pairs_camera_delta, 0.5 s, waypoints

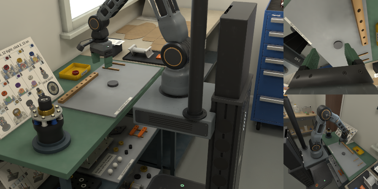R -179 -146 1646, 3 89 46, -72 -30 62, 74. Base. Camera 1626, -3 -88 -47

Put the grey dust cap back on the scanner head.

position x=+34 y=+40 z=+105 rotation rx=+0.6 ry=+3.7 rz=+1.5 | base forward=+0 left=+0 turn_left=+0.0
